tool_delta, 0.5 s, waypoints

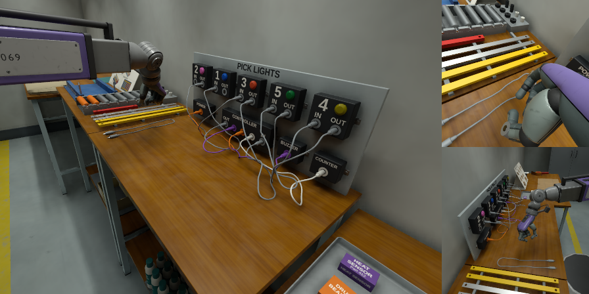R -278 275 839, -39 92 -3, 25 13 96, 6, tips 17 30 104, 18 66 105, 6 36 86, -9 31 78, -18 32 70. Base. Camera 390, 3 46 89, 100 -6 0

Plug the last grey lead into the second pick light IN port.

R525463548523490432501t500500500i500500500m500500500r500500500l500500500 B500500500
